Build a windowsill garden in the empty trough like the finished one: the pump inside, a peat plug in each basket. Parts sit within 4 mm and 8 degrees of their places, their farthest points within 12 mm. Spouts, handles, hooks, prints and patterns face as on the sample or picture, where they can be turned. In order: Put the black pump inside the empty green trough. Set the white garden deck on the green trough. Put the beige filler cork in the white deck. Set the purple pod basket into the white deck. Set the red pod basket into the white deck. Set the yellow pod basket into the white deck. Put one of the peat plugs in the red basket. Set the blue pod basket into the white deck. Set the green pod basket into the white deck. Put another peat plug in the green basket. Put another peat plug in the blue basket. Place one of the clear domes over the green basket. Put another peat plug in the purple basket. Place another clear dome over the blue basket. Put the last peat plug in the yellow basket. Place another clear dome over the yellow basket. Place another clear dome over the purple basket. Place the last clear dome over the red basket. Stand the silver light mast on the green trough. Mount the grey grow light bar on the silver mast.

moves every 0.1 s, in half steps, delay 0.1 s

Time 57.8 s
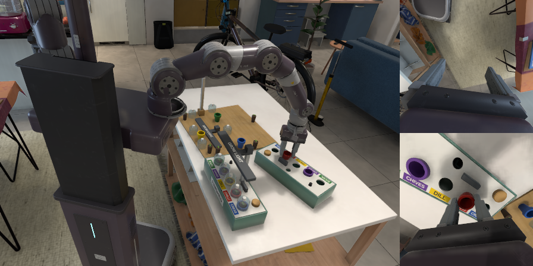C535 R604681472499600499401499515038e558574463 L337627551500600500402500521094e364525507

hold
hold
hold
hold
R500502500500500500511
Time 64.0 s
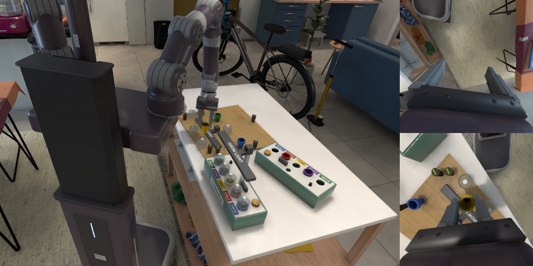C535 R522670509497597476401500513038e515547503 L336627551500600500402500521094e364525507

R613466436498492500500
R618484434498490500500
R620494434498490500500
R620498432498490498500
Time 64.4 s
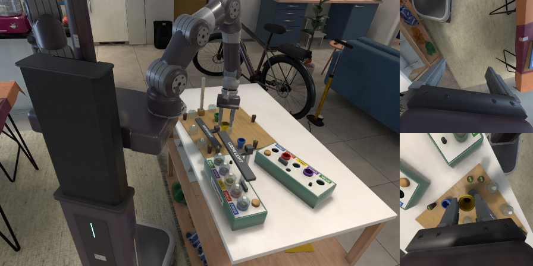C535 R545664496497597476400498507038e529545490 L337627551500600500402500521094e364525507

R620500432498490498500
R620502432498490498500
R620502432498490498500
R620502434498490496500
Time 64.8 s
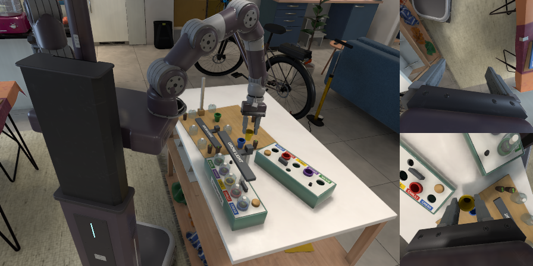C535 R573663480498597476400498499038e542549478 L337627551500600500402500521094e364525507

R620502432500490498500
R618504432500490498500
R620506432500492498500
R609512437498492498500
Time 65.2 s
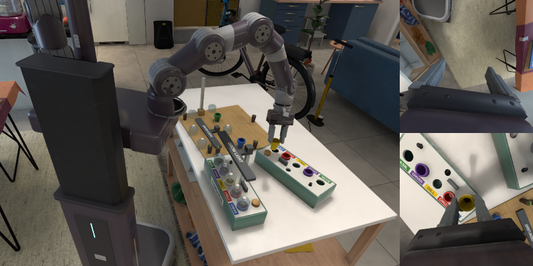C535 R595664468500597476400498493038e552559468 L337627551500600500402500521094e364525507

R591518449498494496500
R564524463498496496500
R533530480
R510526493
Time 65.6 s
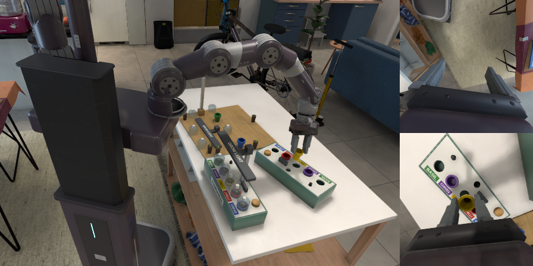C535 R612667459501597475401498490038e558571463 L337627551500600500402500521094e364525507

R500514498
hold
hold
hold
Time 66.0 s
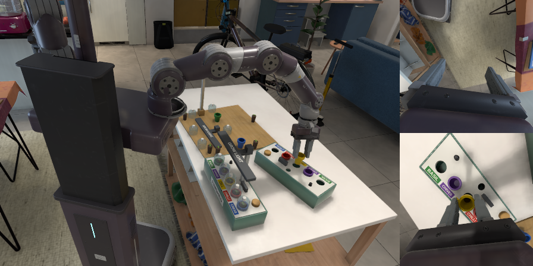C535 R613670459502597475401499490038e558573463 L337627551500600500402500521094e364525507

hold
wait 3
R496512500
R496524500
R498544498
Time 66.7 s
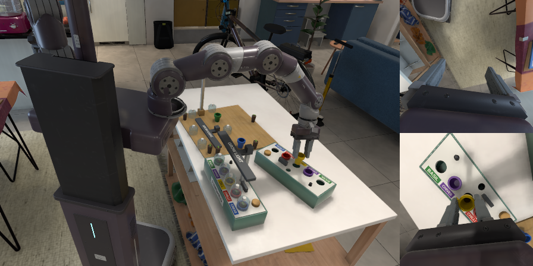C535 R612672459502597475401499490038e558574463 L337627551500600500402500521094e364525507

R500556498
R500544498
R500522500
R500508500
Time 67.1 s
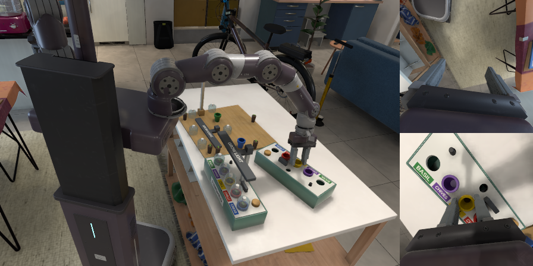C535 R613681459502597475401499490038e559582463 L337627551500600500402500521094e364525507

hold
hold
hold
R498502498502500500511
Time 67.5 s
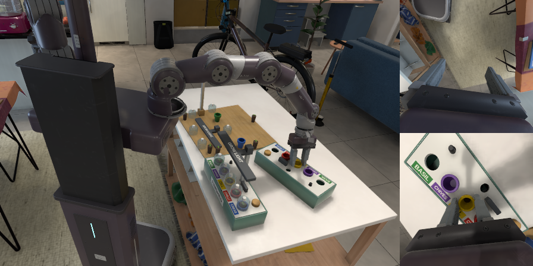C535 R613681459502597475401499489038e559582463 L337627551500600500402500521094e364525507

hold
hold
hold
R498496500
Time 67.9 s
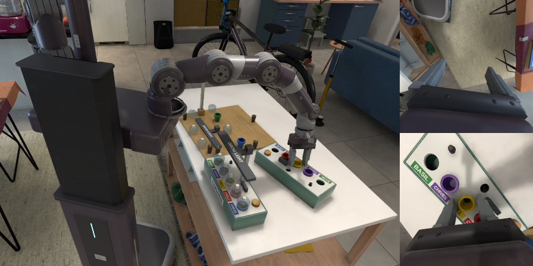C535 R613681459502597476401499489049e559582463 L337627551500600500402500521094e364525507

R498484500
R494468502
R475458517500504500500
R452454536502508498500
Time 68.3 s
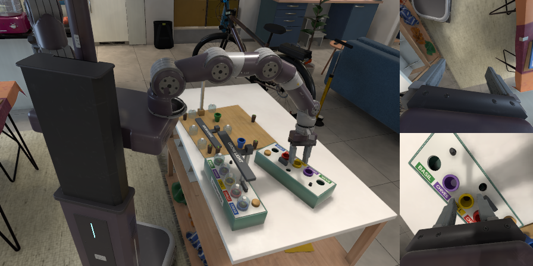C535 R611675460502597476400500490049e558575464 L337627551500600500402500521094e364525507

R427464556504514496500
R406474573506518498500
R398486581506520498500
R396494581506520498500
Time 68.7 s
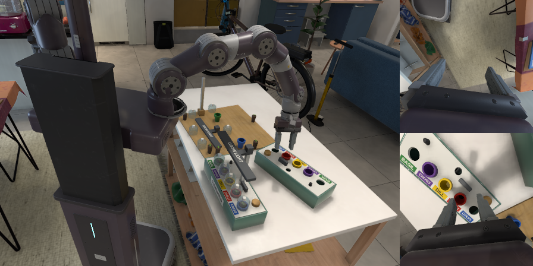C535 R593669475503598479400503502049e550560472 L337627551500600500402500521094e364525507

R396500581506522498500
R396502581508524498500
R396502581508524498500
R396502583508526498500
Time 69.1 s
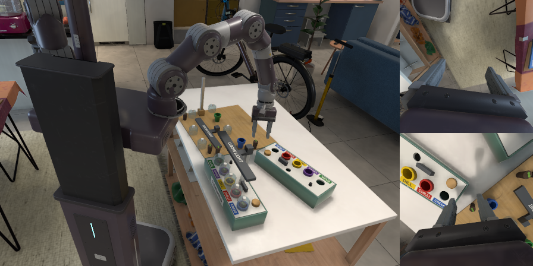C535 R572669492502598483402505518049e540553484 L337627551500600500402500521094e364525507

R396502583508526498500
R398502583510526499500e447478555 Le502500498
R398504583510526499500
R396504583508528500500
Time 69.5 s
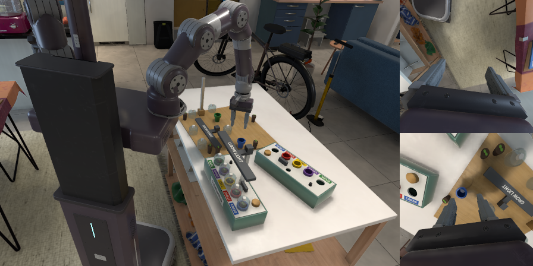C535 R550669510502599488407507537049e528550496 L337627551500600500402500521094e364525507

R396502581508526500500
R398502581510526501500
R398504581510526501500
R398504581508524500500
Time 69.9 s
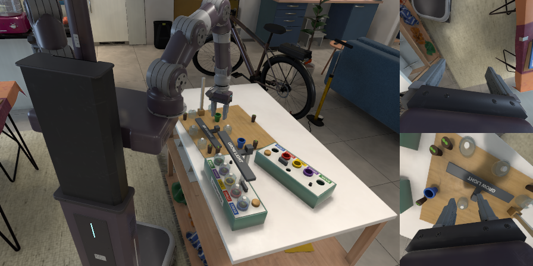C535 R529669527502600493416506554049e514549506 L337627551500600500402500521094e364525507

R398506581508522502500
R396508583508522502500
R398512583506520502500
R402520579506518502500
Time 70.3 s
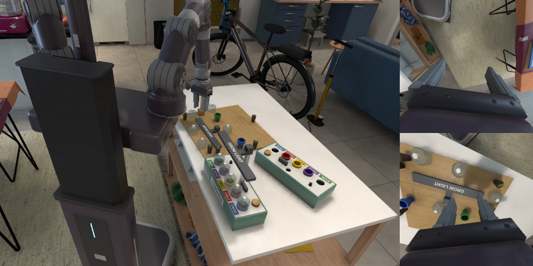C535 R507670545502600496425504566049e498552515 L336627551500600500402500521094e364525507

R414532568506516502500
R435544551506512502500
R463546528504508502500
R487540511
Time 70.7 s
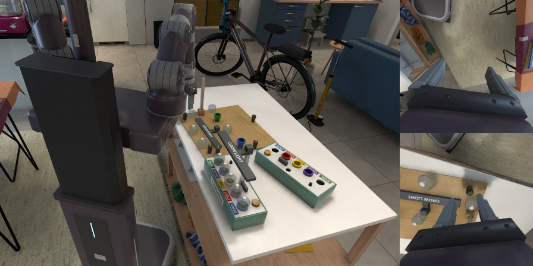C535 R493678556501600498432502573049e489562521 L336627551500600500402500521094e364525506

R500526502
hold
R500502498
hold
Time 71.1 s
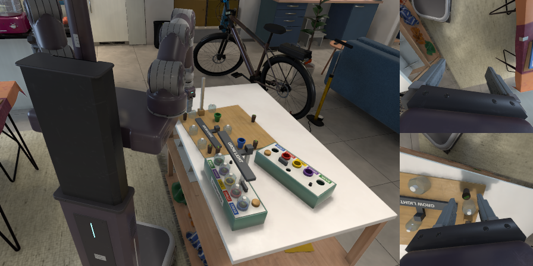C535 R493681556501600499432501573049e489564522 L336627551500600500402500521094e364525506

R500504498502500500486
R502516498
R502526498
R502532498
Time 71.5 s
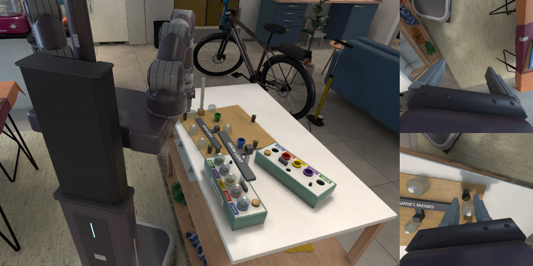C535 R493683556501600500432501573035e489566522 L336627551500600500402500521094e364525507

R502530498
R502524498
R500516498
R500510498
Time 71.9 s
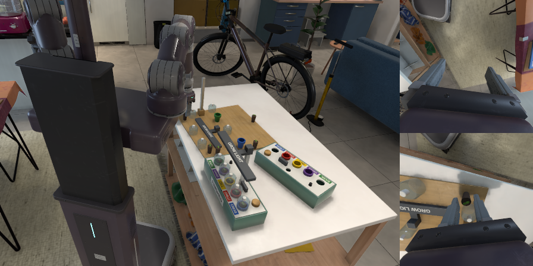C535 R493688556501600500432501573035e489571523 L336627551500600500402500521094e364525507

hold
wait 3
R502500498
R504500498
hold
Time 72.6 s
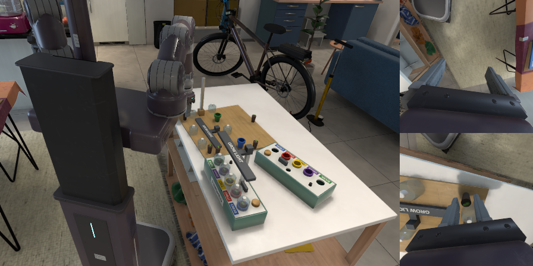C535 R493689556501600500432501573035e489571523 L336627551500600500402500521094e364525507

hold
hold
R502502498500500500483
hold
hold
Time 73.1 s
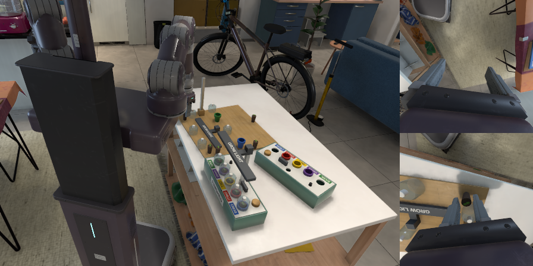C535 R493689557501600500432501573018e489571524 L336627551500600500402500521094e364525507

hold
hold
hold
R500492498
R500474498
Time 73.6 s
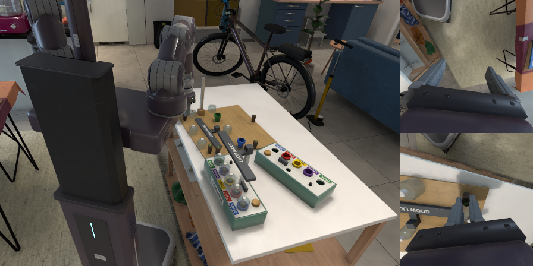C535 R493688557501600500432501573018e489570523 L336627551500600500402500521094e364525507

R508446492500502500500
R521416483500504502500
R542406468500506502500
R567414447500508500500
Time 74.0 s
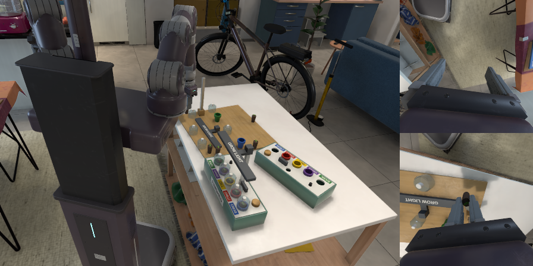C535 R498672553500600500434500575018e492556518 L336627551500600500402500521094e364525507

R588436430498510500500
R600458421498510500500
R604478419498510500500
R606490417498512500500
